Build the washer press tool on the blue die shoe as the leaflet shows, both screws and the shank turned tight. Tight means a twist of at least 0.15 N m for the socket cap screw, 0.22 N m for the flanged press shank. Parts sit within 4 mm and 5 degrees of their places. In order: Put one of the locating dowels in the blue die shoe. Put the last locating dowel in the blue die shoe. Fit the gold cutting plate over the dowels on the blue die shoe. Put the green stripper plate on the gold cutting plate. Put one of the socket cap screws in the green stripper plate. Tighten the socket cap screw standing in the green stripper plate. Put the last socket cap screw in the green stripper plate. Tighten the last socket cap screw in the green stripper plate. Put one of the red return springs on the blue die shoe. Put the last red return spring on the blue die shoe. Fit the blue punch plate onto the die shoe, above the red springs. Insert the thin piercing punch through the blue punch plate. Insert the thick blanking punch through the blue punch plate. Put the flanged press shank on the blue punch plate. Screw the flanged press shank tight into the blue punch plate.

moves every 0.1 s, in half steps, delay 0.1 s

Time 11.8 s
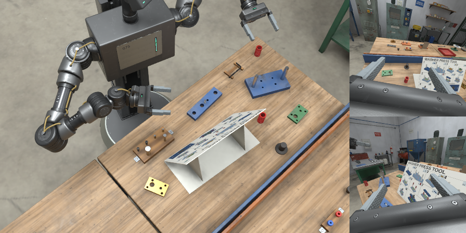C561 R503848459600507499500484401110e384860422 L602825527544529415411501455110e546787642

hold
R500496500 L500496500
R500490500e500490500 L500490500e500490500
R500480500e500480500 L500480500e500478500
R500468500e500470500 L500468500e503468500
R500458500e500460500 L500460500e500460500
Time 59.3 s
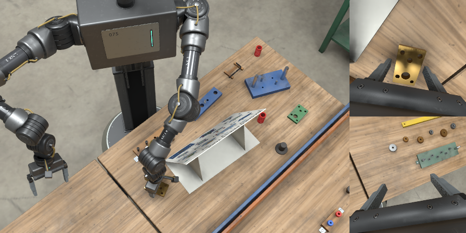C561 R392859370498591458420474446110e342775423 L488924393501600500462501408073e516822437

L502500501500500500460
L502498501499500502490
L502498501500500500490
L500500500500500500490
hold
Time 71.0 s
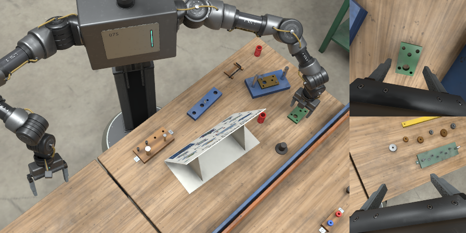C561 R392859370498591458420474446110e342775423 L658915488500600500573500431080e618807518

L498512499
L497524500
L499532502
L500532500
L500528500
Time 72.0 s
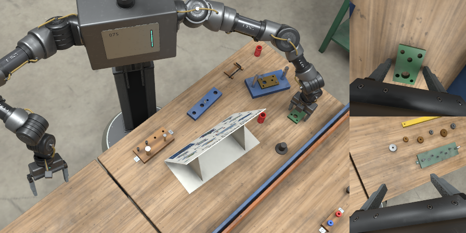C561 R392859370498591458420474446110e342775423 L658924488500600500573500431080e617813514

L500500500500500500460
L500498500500500500460
L500498500500500500460
L500500500500500500460
L500500500500500500490
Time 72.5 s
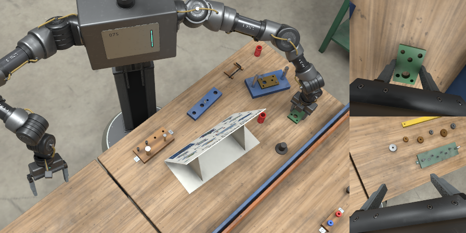C561 R392859370498591458420474446110e342775423 L658924488500600500573500431058e617813514

L500500500500500500490
L500500500500500500490
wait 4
L496478505500502500500e508476512
L490458512500506500500e514454530
L474444533500512500500e515444565
L458442553500520500500
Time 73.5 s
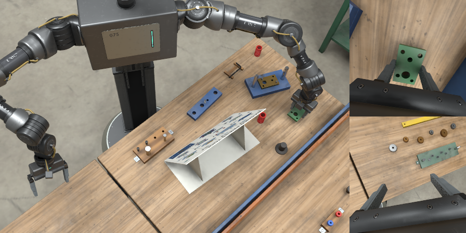C561 R393859370498591458420474446110e342775423 L657919489500600500571500429057e618808517

L446448570500524500500
L439460575499526502500
L438470576500528500500
L438474576500528500500
L437480578502526501500
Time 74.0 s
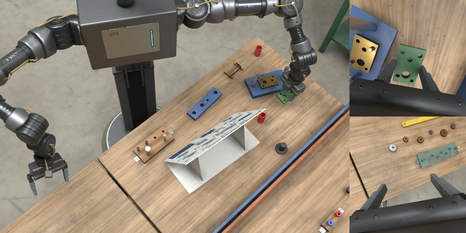C561 R393859370498591458420474446110e342775423 L642908508501600500552499415057e618796543

L438486579500526503500e479476577
L441492573500524500500e476480572
L447496565500520500500
L460504550500514500500
L473512535
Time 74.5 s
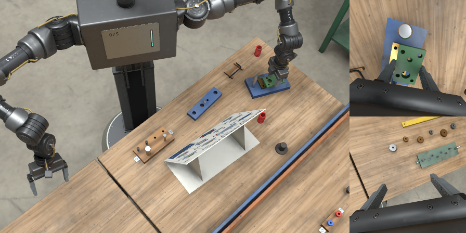C561 R392859370498591458420474446110e342775423 L627906527501600500533500406057e613789562

L486508517
hold
hold
hold
hold
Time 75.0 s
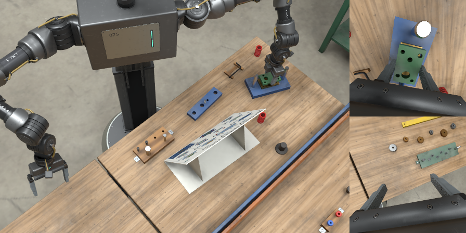C561 R393859370498591458420474446110e342775423 L625908530501600500532500405057e612788564

L499500502500502500500
L499502502
L499504502
L498506499
L498508499
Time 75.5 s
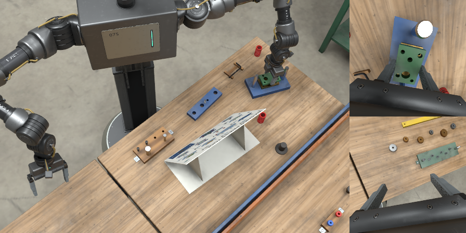C561 R393859370498591458420474446110e342775423 L625909530500600500531500405057e612788564

L500508500
L499508502
L499508502
L499508502
L500508500
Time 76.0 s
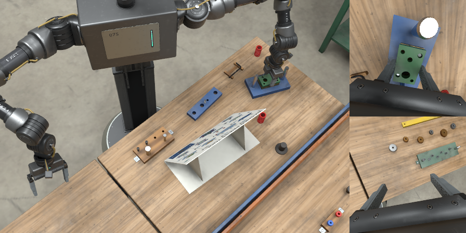C561 R392859370498591458420474446110e342775423 L625912530501600500531500405057e613789561

L500508500
hold
hold
hold
L499502502500500500515
hold
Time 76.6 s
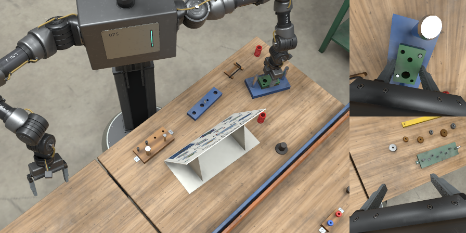C561 R392859370498591458420474446110e342775423 L625914530501600500531500405057e614790560

hold
hold
L500492500
L498468499
L497442495
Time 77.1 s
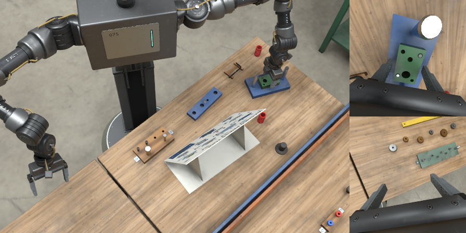C561 R392859370498591458420474446110e342775423 L624913530500600500531500405073e614790560

L491418479500504500500e479476543
L481410460500508500460e483482533
L468418439500512500460
L457436421500514500460
L448450409502516501463
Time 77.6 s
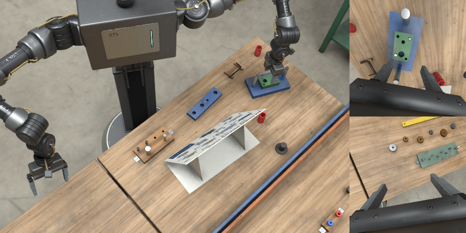C561 R392859370498591458420474446110e342775423 L619892521501600500525499403060e610785568

L444462408502516501500
L435472406500516500500
L429478411500516500500
L425484413500516500500
L424488417502516501500
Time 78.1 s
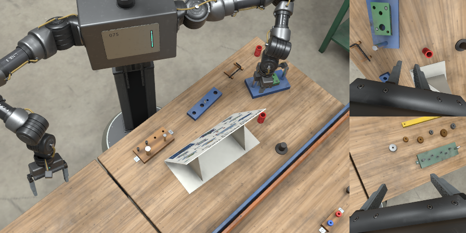C561 R392859370498591458420474446110e342775423 L603884497501600500511500401030e616789553

L419494419500518503500
L417498422499518502500e509532382
L413500424500516500500e502526368
L409502428500516500500e491514359
L408506432500516500500e483500360
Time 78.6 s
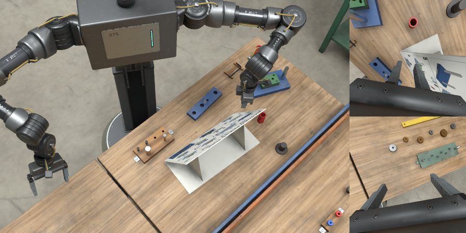C561 R392859370498591458420474446110e342775423 L581883476500600500495500400030e620798522

L405506435500516500500e471488355
L404508440502516501500e457478353
L400510444502518501500e439474352
L399512449500516500500e427474357
L398514453499516502500e416490374
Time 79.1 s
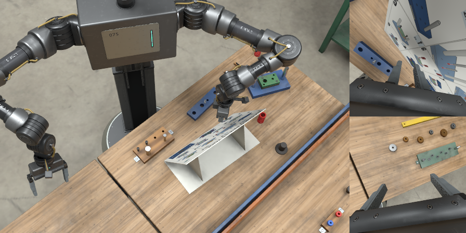C561 R392859370498591458420474446110e342775423 L556885460500600501480501402030e610795483

L398516456499516502500e413508389
L396516459499516502500e408510398
L392520464500516500500e395502398
L391522468500518500500e386504409
L391520471500518500500e390512425
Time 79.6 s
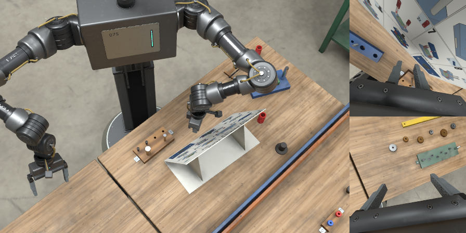C561 R392859370498591458420474446110e342775423 L528890449501600500466500406030e585794452

L390522475500516503500e393522441
L391524481499516502500
L392526485500516500500
L391528489500516500500
L391532492500514500500
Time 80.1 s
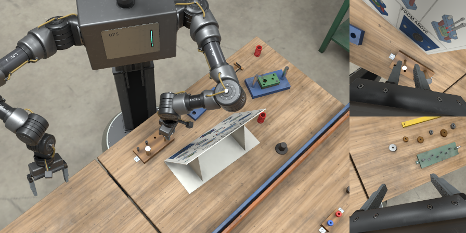C561 R392859370498591458420474446110e342775423 L499897443501600501452501412030e556800436

L396534496499510502500
L411534500499506502500
L434534504
L461528503499502502500
L482516503
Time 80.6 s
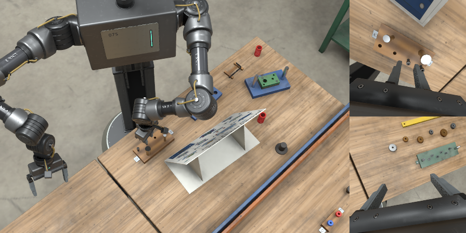C561 R392859370498591458420474446110e342775423 L476906443500600500446501416030e531809433

hold
L503500500500500500500
hold
hold
L500510500
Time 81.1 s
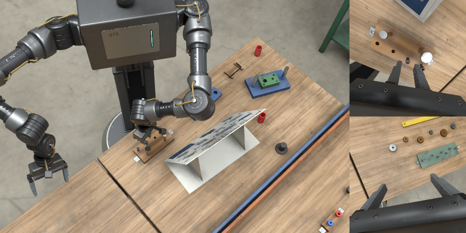C561 R392859370498591458420474446110e342775423 L475907443500600500446500416030e529811433

L500524500e493512502
L500532503
L502528501
L502518501
hold
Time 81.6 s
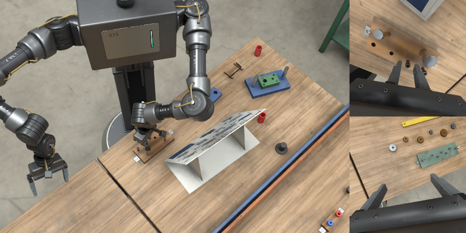C561 R392859370498591458420474446110e342775423 L475913443500600500446500416030e528815434

L500502500
L500500500500500500470
hold
hold
hold
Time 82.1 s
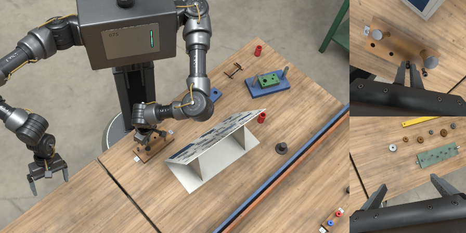C561 R392859370498591458420474446110e342775423 L475913443500600500446500416012e528816434

hold
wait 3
L500476500
L503452500
L508434499500498500500
L520426501500494500500e521440491
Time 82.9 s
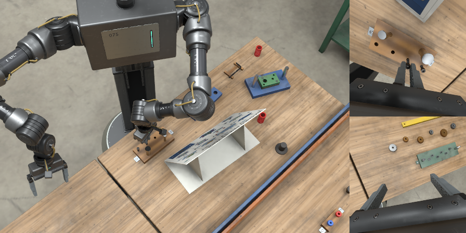C561 R392859370498591458420474446110e342775423 L476907443500600500446500416012e529812433

L547424500500490500500e536412491
L574426502501484498500e562410498
L591438507501480498500e587434508
Re500498500 L602450510502478501500e604454520
L609464514502478501500
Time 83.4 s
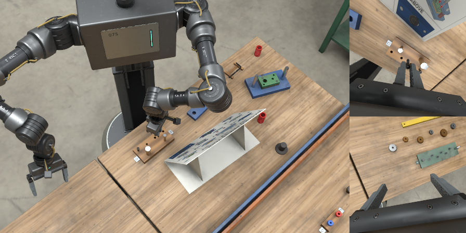C561 R392859370498591458420474446110e342775423 L492889444500600500458500409012e542793433

L611472518501476498500
L608478521501476498500
L610482525501476498500
L609488529500476500500e609486566
L609492532500476500500e604488575
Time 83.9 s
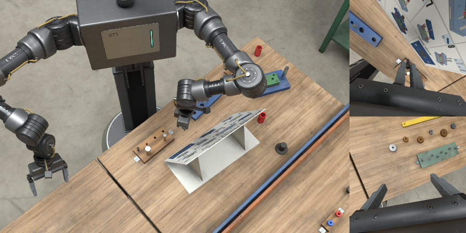C561 R392859370498591458420474446110e342775423 L521882449500600500478500402012e572787444

L607494535500478500500e604492585
L607496538501478498500e599496594
L606500542501476498500e592502604
L605502547500476500500e588506619
L601502548500478500500
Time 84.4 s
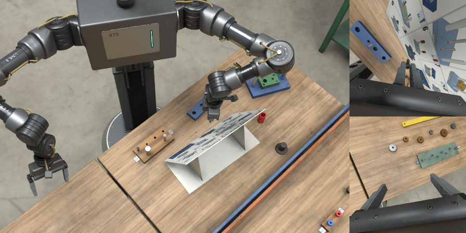C561 R392859370498591458420474446110e342775423 L549881459500600501500501400012e600785468

L601504551500476500500
L598508554500476497500
L599510560500476497500
L595510562500478500500
L593510563500476500500
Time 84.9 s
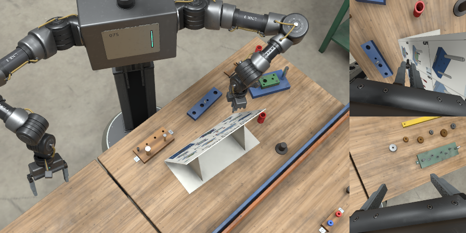C561 R392859370498591458420474446110e342775423 L576883473500600500521500402012e617789504

L589512568501476498500
L588514572501476498500
L584516574500476500500
L582518577498476499500e480516617
L579518580500478497500e476504606
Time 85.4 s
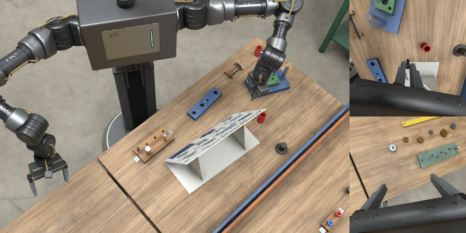C561 R392859370498591458420474446110e342775423 L599887492499600500542501409012e619795541

L578518582501478498500e474496593
L574520583501476498500e472496579
L568520584500476500500
L566522590498478499500
L562524591498480499500
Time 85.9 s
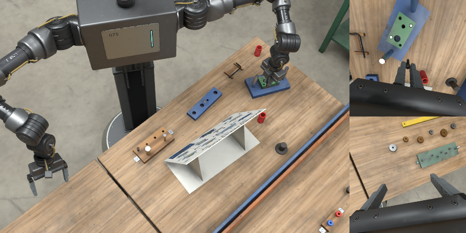C561 R392859370498591458420474446110e342775423 L619892514499600501560501420012e612795565

L553526592501486498500
L545526586501490498500e475506542
L534524568501494498500
L522520548500496500500
L511512525
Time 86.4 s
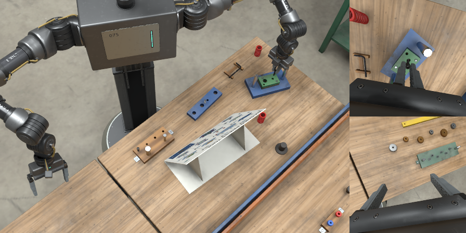C561 R392859370498591458420474446110e342776423 L631899535500600501568501426012e605795578

L502504507
hold
hold
hold
L500500500
L499502502
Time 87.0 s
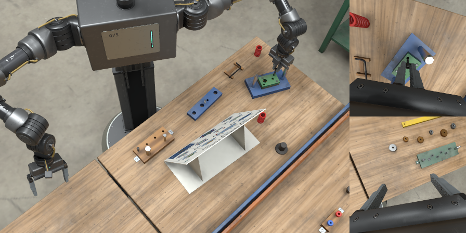C561 R392859370498591458420474446110e342775423 L631900537500600501568501427012e604795579

L499504502
L500508500
L500510500
L500510500
L500510500
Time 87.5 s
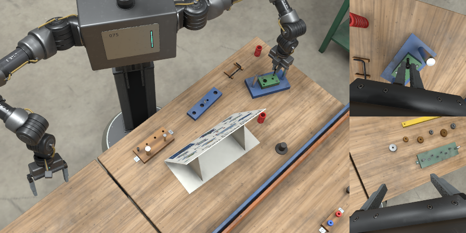C561 R392859370498591458420474446110e342775423 L631902537499600501568501427012e604796578

L500512500
L499512502
L500512500
L500510500
L500510500
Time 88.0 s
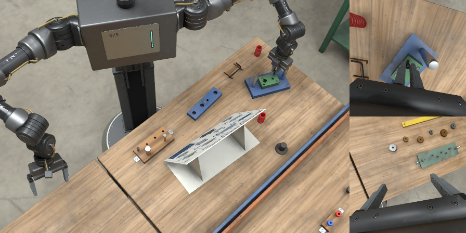C561 R392859370498591458420474446110e342775423 L631905537499600501568501427012e605796577

L500512500
L500512500
L500510500
L500510500
L499512502
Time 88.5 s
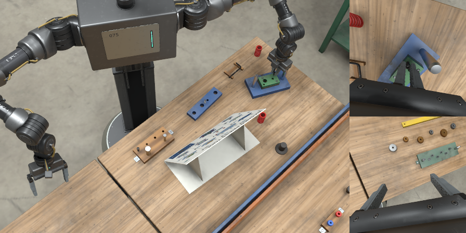C561 R392859370498591458420474446110e342775423 L631908537499600500568501427012e606797575

L500512500
L500510500
hold
L500500500
hold
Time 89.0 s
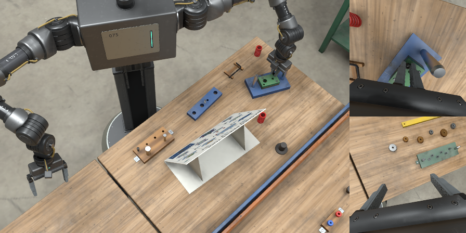C561 R392859370498591458420474446110e342775423 L631910537499600501568501427012e607798574

hold
hold
hold
hold
L500500500501546498500
L500500500501592498500
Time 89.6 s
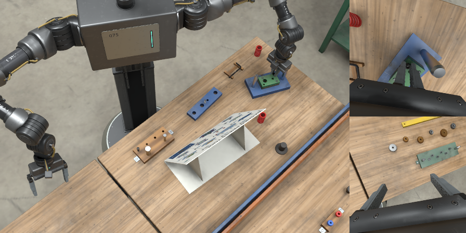C561 R392859370498591458420474446110e342775423 L631910537499600501566501425012e607798574

L500500500500612500500e509484486
L500500500500614500500
L500500500500614500500
L500500500502616501500e510484485
L500500500502616501500
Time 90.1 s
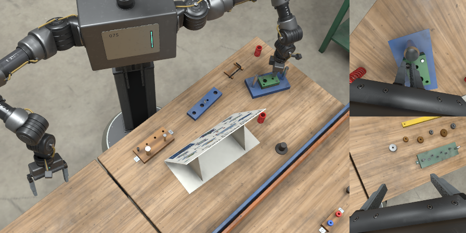C561 R392859370498591458420474446110e342776423 L631910537501600501471501404012e609793570

L500500500500616500500
L500500500500614500500e505488491
L500500500500614500500
L498500499500614500500
L498500499500616500500e504490493
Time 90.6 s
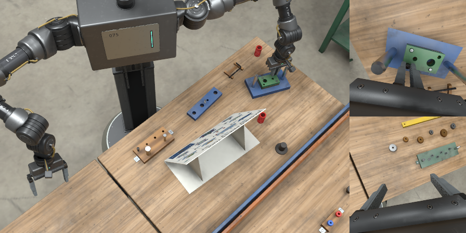C561 R392859370498591458420474446110e342775423 L631910537501600500403501477012e610789567

L498500499500616500500
L498500499500606500510
L498500499500568500500
L498500499500518500500
L500500500500458500500e498506506
